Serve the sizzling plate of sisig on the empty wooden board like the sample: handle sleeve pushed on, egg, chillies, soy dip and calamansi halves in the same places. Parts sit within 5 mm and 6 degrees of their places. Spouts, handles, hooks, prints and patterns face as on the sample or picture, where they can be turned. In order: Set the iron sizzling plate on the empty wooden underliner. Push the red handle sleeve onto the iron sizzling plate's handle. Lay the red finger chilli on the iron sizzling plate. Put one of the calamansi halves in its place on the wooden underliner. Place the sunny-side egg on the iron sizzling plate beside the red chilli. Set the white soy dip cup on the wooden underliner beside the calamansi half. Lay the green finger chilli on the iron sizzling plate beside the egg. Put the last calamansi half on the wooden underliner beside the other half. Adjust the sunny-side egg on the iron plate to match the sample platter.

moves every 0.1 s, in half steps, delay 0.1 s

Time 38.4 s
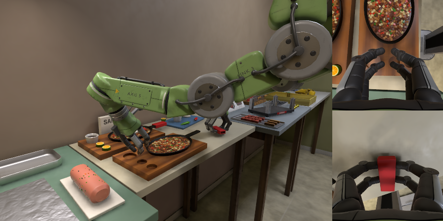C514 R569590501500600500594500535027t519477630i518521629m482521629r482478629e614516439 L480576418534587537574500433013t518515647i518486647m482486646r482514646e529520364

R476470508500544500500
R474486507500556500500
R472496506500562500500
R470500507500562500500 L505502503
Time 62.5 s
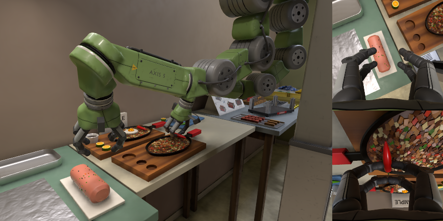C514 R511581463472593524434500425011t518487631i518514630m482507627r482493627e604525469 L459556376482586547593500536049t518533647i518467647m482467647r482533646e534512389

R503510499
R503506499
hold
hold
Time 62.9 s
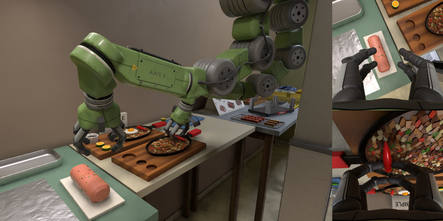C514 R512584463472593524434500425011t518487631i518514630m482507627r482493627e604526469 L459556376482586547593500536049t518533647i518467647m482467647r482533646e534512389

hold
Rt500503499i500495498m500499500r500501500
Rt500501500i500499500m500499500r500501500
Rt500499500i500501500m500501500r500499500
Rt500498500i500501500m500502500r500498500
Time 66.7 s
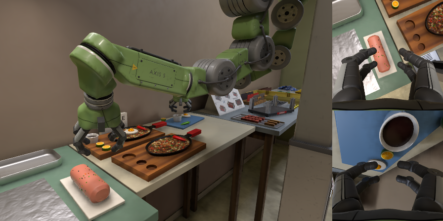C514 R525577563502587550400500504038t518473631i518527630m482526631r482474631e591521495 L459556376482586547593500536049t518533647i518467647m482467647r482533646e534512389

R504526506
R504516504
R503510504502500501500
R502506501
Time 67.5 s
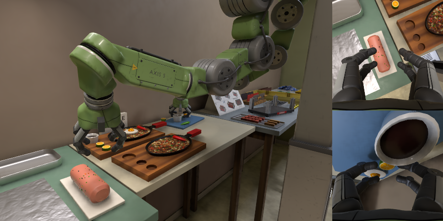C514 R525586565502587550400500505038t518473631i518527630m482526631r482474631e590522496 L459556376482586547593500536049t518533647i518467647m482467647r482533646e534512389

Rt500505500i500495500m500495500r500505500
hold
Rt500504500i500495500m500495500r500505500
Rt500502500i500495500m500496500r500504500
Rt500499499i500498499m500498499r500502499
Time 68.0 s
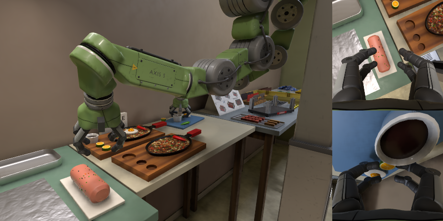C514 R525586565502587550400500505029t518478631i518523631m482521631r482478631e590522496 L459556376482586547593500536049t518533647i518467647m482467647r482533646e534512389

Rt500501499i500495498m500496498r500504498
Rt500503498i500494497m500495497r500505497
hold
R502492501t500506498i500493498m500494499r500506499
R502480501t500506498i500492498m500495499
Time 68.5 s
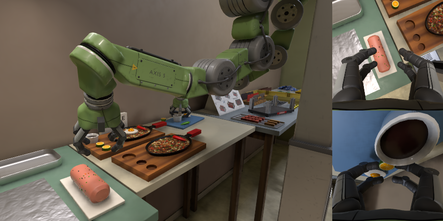C514 R525586565502587550400500505027t518477630i518521630m482516628r482484628e590522496 L459556376482586547593500536049t518533647i518467647m482467647r482533646e534512389

R501464494t500506498
R499448484t500506498i500491497m500497499r500503499
R491444460500496500500t500505499i500493498m500500501r500500501
R480454428500492500500t500503499i500495498m500502501r500498501
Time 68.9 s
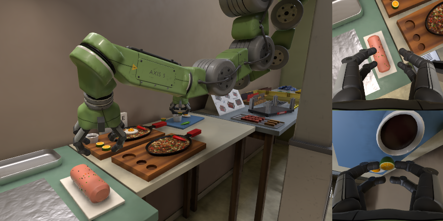C514 R524579564502587550400500504025t518479630i518520630m482511627r482488628e591521495 L459556376482586547593500536049t518533647i518467647m482467647r482533646e534512389

R474468404500484500500t500503499i500496499m500504502r500496502
R471480396498476499500t500502499m500504502
R471488396498470499500i500497499r500497501e519500462 Le500502500
R473494397500464500500m500502501
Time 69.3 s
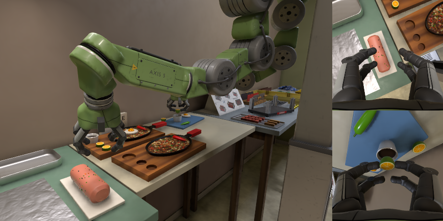C514 R520572548497587550400500495026t518479631i518520631m482514629r482486629e594522488 L459556376482586547593500536049t518533647i518467647m482467647r482533646e534512389

R474498395500458500500t500502499i500497499
R473500397500456500500m500502501r500498501
R471498396500456500500
R471500396498456499500i500498499
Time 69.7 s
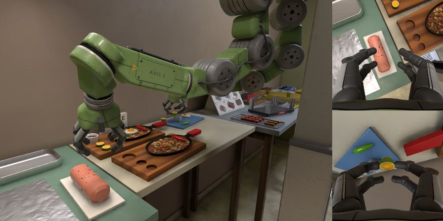C514 R512571523482586547407500464027t518478631i518521631m482516630r482484630e599523480 L459556376482586547593500536049t518533647i518467647m482467647r482533646e534512389

R471500396497456501500t500502500
R470498398497456501500
R472498399499456502500i500496499m500499500r500501500
R471500396499456502500m500499499r500501499
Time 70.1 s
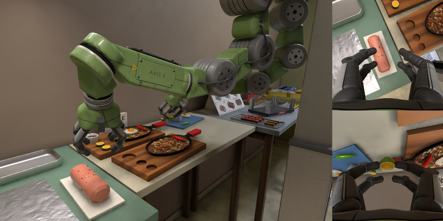C514 R506571503470587540421500439027t518478631i518521631m482517630r482483630e601524476 L459556376482586547593500536049t518533647i518467647m482467647r482533646e534512389

R473500397498456499500t500503498
R471498396498456499500
R471498396499456502500t500503499
R470498398499456502500i500495498m500499500r500501500
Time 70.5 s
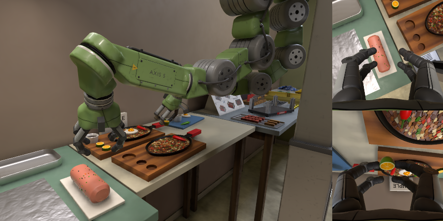C514 R498571477458587526448501415027t518478631i518521631m482516630r482484629e600524472 L459556376482586547593500536049t518533647i518467647m482467647r482533646e534512389

R470498398497454501500
R472498399498456499500
R470498398497456501500i500496498
R468498397499456502500t500502499m500501501r500499501
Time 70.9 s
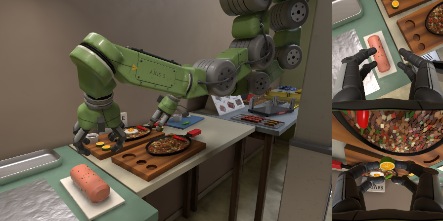C514 R491571455452587511478501402027t518478631i518521631m482515630r482484629e595523468 L459556376482586547593500536049t518533647i518467647m482467647r482533646e534512389

R470500398499458502500i500497499
R470500398497462501500
R470506398498470499500m500501500r500499500
R469512400500478500500
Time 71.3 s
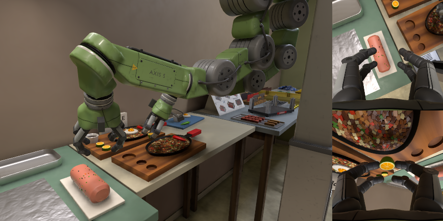C514 R484571432450587496508500400027t518478631i518521631m482516630r482484630e587520461 L459556376482586547593500536049t518533647i518467647m482467647r482533646e534512389

R474520412499484502500t500501499m500501500r500499500
R482530433
R489532459497496501500
R497524483t500503500
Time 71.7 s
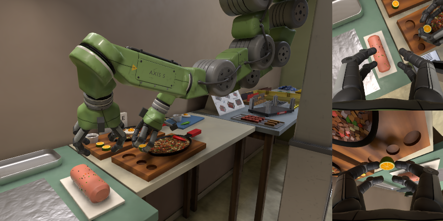C514 R478576412451587490520500402027t518478631i518521631m482517630r482483630e578514453 L459556376482586547593500536049t518533647i518467647m482467647r482533646e534512389

R501514498t500504499i500496498m500499499r500501499
R503506504m500498499r500502499
hold
Rm500499500r500501500
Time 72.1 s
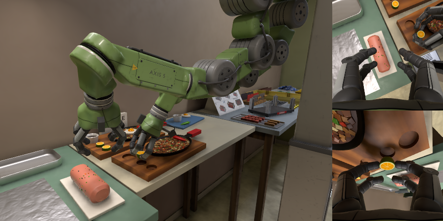C514 R477580410451587489521500402027t518478631i518521631m482516630r482484630e576513451 L459556376482586547593500536049t518533647i518467647m482467647r482533646e535512389

Rt500502499
Ri500496499m500501500r500499500
Ri500497499
R504504500r500499501
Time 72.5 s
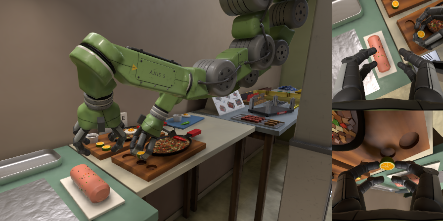C514 R477580410451587489521500402027t518478631i518521631m482515630r482484629e576514451 L459556376482586547593500536049t518533647i518467647m482467647r482533646e534512389

R506514501500502500500
R507520499
R504518500
R503512499
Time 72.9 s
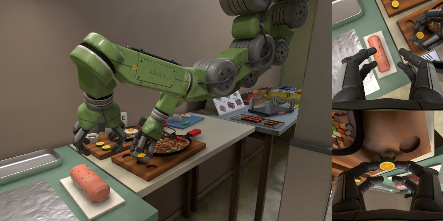C514 R478583410451587489520500402027t518478631i518521631m482516630r482483630e576514451 L459556376482586547593500536049t518533647i518467647m482467647r482533646e534512389

R502510501
R502506501
R504502502m500501501
Ri499497499
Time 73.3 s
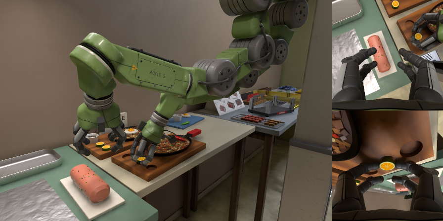C514 R477585410451587489520499402027t518478631i518521631m482516630r482483630e576514451 L459556376482586547593500536049t518533647i518467647m482467647r482533646e534512389

R504500500i499497499
Ri499497499
Ri499497499m500499499
Ri499497499
Rt500501500i500498500
Rt500500501i500499500m500501501
Rt500499500i500501500m500502501r500499500
R502500501501500498500t500498500i500502500m500503501r500498500
R502500501t500497500i500503500m500503500r500497500
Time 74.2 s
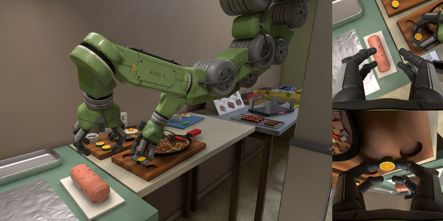C514 R478585410451587489520500402028t518478631i518522631m482517630r482483630e576514451 L459556376482586547593500536049t518533647i518467647m482467647r482533646e534512389

R502496501499500502500t500497500i500504500m500504500r500496500
R504484500t500491501i500510500m500510500r500489500
R503466499t500486503i500515504m500514502r500486502
R508450515t500492502i500509502m500511502
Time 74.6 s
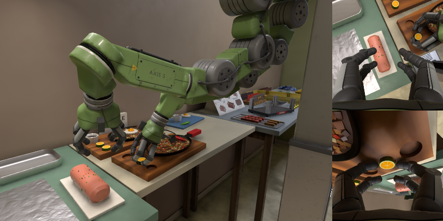C514 R478584410451587489520499402037t518473631i518526631m482522631r482478630e576514451 L459556376482586547593500536049t518533647i518467647m482467647r482533646e534512389

R517442542t500498501i500503501
R527450571501504498500t500502499
R534466595502506496500i500498499
R538480604503510495500
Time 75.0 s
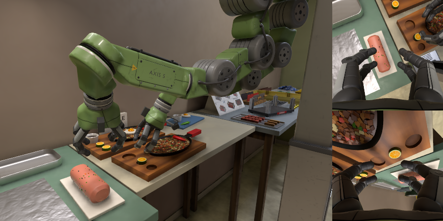C514 R480574418451587490520499402053t518466633i518535633m482533633r482467632e582517456 L459556376482586547593500536049t518533647i518467647m482467647r482533646e534512389

R539490606502514492500i500499500
R538494608503518490500
R538498608502522487500
R536498607502524487500
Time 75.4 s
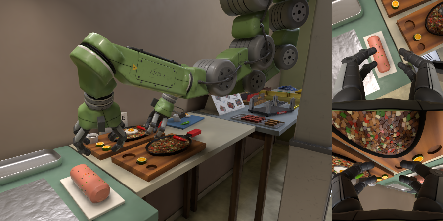C514 R489571441455589495510500401051t518466632i518533633m482533633r482467632e591521466 L459556376482586547593500536049t518533647i518467647m482467647r482533646e534512389

R538498608502524487500
R540500609502522487500
R540500609500524487500
R540498609500524487500
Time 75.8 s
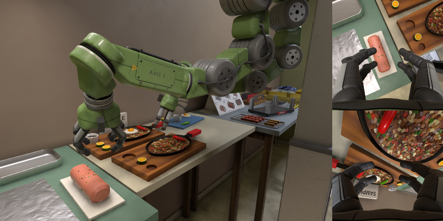C514 R495571461462592501496499400051t518466632i518533633m482533633r482467632e596522472 L459556376482586547593500536049t518533647i518467647m482467647r482533646e534512389

R539498611500524487500
R539500611499524488500
R538500608497524487500
R538500608497524487500
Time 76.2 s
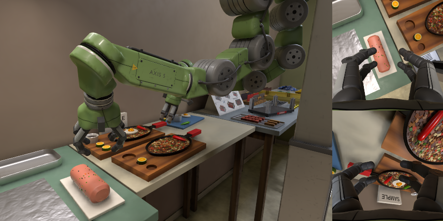C514 R504571487472596506477499403051t518466632i518533633m482533633r482467632e598522478 L459556376482586547593500536049t518533647i518467647m482467647r482533646e534512389

R538500608497524487500
R539498606497522487500
R539498606497522487500
R538498608497524487500
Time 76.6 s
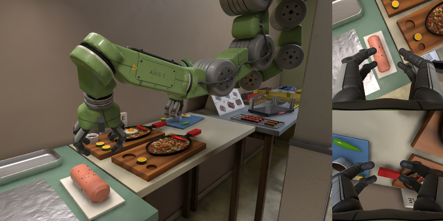C514 R512571510482598507461499408051t518466632i518533633m482533633r482467632e597520484 L459556376482586547593500536049t518533647i518467647m482467647r482533646e534512389

R538498608495524488500
R541498607495522488500
R541500607495522488500
R539500606495522491500
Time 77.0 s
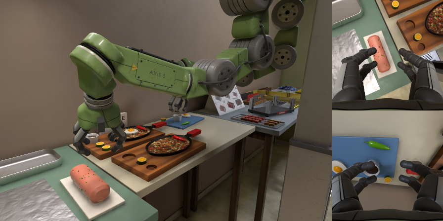C514 R519571531491599505447499415051t518466632i518533633m482533633r482467632e593517494 L459556376482586547593500536049t518533647i518467647m482467647r482533646e534512389

R539500606495520493500
R541502607496516494500
R539504606498512495500
R535508596499508497500
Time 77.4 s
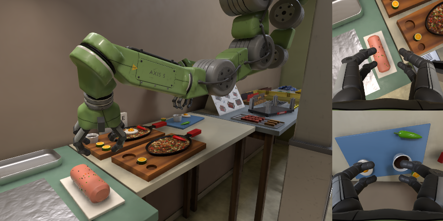C514 R529572557498600501434500425051t518466632i518533633m482533633r482467632e589512507 L459556376482586547593500536049t518533647i518467647m482467647r482533646e534512389

R532512580
R524514556
R514512531
R507510512
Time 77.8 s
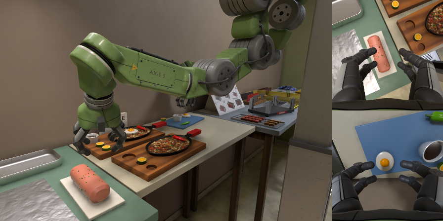C514 R535574574500600500431500427051t518466632i518533633m482533633r482467632e588508518 L459556376482586547593500536049t518533647i518467647m482467647r482533646e534512389

R504506502501500498500
hold
hold
R503500499
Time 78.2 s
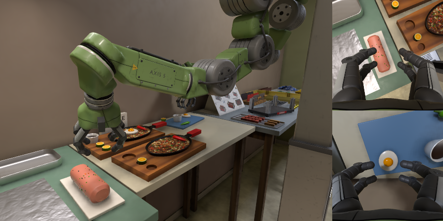C514 R535576576501600500431501427051t518466632i518533633m482533633r482467632e587507519 L459556376482586547593500536049t518533647i518467647m482467647r482533646e534512389

hold
hold
R501516498
R501534498499502502500
R501546498
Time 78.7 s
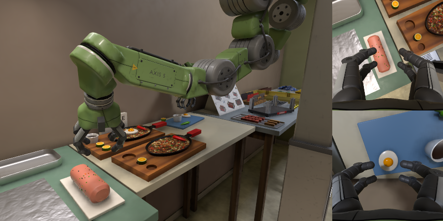C514 R535577576501600500431501427051t518466632i518533633m482533633r482467632e587508519 L459556376482586547593500536049t518533647i518467647m482467647r482533646e534512389

R500546500501502503500
R500540500
R500528500
R503518499
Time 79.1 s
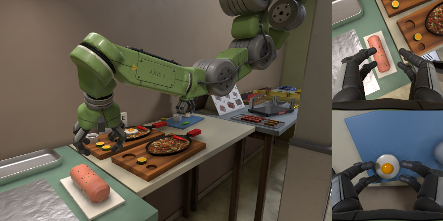C514 R535587576500600500430500428051t518466632i518533633m482533633r482467632e586510520 L459556376482586547593500536049t518533647i518467647m482467647r482533646e534512389

R503510499
R503506499
R503504499
hold
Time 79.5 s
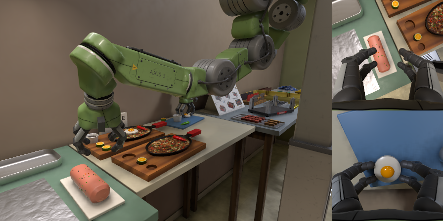C514 R535590576499600500430500428051t518466632i518533633m482533633r482467632e586510520 L459556376482586547593500536049t518533647i518467647m482467647r482533646e534512389

hold
R503502499t500506498i500495498m500495498r500506498
R503504499t500512498i500489498m500489498r500511498
Rt500500501i500499500m500496500r500505500
Rt501500500i500496499m500497499r500502499
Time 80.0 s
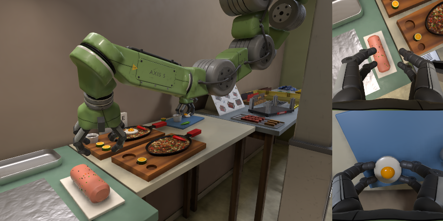C514 R535591576499600500430500428046t518470632i518532632m482532632r482469632e586510520 L459556376482586547593500536049t518533647i518467647m482467647r482533646e534512389

Rt500502499i500492498m500493498r500505498
R504500500t500506498i500490497m500490497r500508497
R504488500
R502474496m500493498
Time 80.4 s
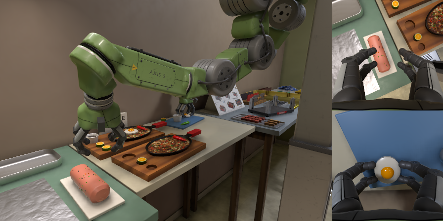C514 R535591576500600500430500428043t518470632i518529631m482529631r482470631e586510520 L459556376482586547593500536049t518533647i518467647m482467647r482533646e534512389

R497456479t500504499i500493498
R493446456500496500500
R485454426500490500500
R481466404500482500500
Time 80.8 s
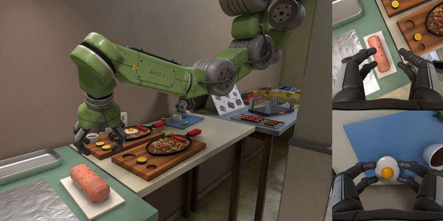C514 R533582570499600501432500427041t518471631i518528631m482528631r482472631e588512516 L459556376482586547593500536049t518533647i518467647m482467647r482533646e534512389

R478478391498470499500
R478486391498460499500
R477492393498454499500
R477494393498452499500
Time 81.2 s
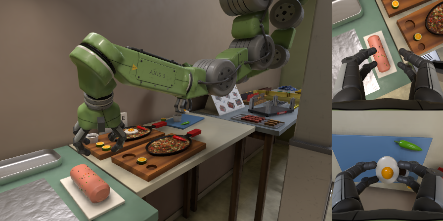C514 R529577549499600501447500415040t518471631i518527631m482527631r482472631e591516503 L459556376482586547593500536049t518533647i518467647m482467647r482533646e534512389

R477494393498450499500
R478494391498450499500
R478494391499450502500
R479496389497450501500i500496499
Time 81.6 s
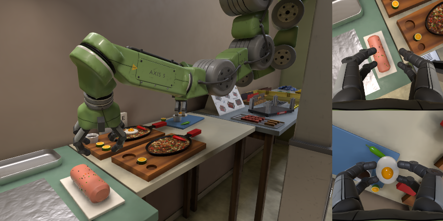C514 R523576523500600500486500401039t518472631i518527631m482527631r482472631e593518492 L459556376482586547593500536049t518533647i518467647m482467647r482533646e534512389

R478494391498450499500
R479494394498450499500t500503499
R477494393497450501500e494492468
R478494391497452501500e491488469 Le500500500
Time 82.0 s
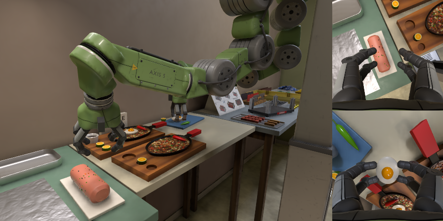C514 R518575500500600500523500403039t518472631i518527631m482527631r482473631e593518484 L459556376482586547593500536049t518533647i518467647m482467647r482533646e534512389

R478494391499452502500
R479494394499452502500
R479496394497452501500
R477498393498456499500
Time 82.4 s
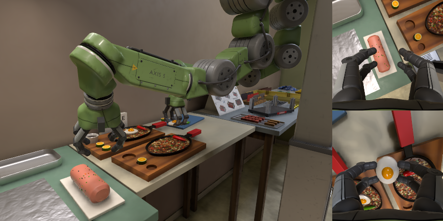C514 R513574476500600500556500417039t518472631i518527631m482527631r482473631e591516477 L459556376482586547593500536049t518533647i518467647m482467647r482533646e534512389

R477502393500464500500
R480506396499474502500
R484514414497484501500
R488518434497492501500
